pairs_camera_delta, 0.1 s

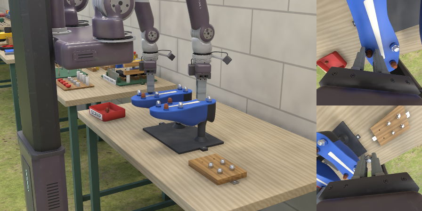R 150 -33 1471, 1 95 30, 7 30 -95, 16. L -31 -71 1742, 1 95 30, -2 30 -95, 25. Base. Camera 641, -1 -95 -30

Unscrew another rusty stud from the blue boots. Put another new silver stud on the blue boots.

R: position x=+0 y=+0 z=+0 grip=-4 | L: position x=-1 y=+1 z=+1 rotation rx=+0.0 ry=+11.0 rz=+3.5 grip=+6 | base forward=+0 left=+0 turn_left=+0.0
